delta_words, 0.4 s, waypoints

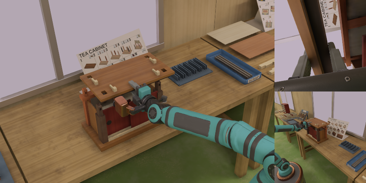R -73 964 1340, -53 -1 85, -1 100 0, 32. Base. Camera 2042, -3 59 80, 100 5 0

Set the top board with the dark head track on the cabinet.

R left 30 down 5 near 12 tipaway 1 ccw 1 close 31 B500500500
